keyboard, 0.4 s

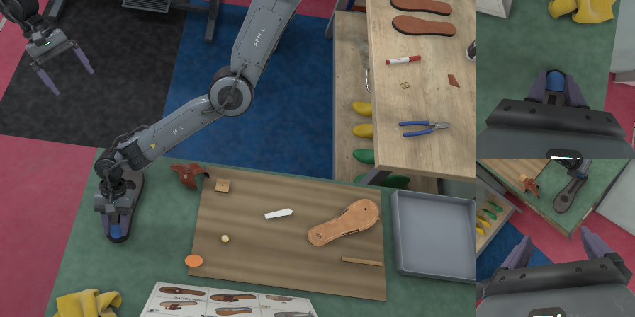R -372 863 655, 45 78 -43, -74 6 -67, 94. L -251 1076 311, -3 82 -57, -100 0 6, 37. Base. Camera 1119, 7 89 45, 100 -8 0

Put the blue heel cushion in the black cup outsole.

L> a1 f6 w2 x37
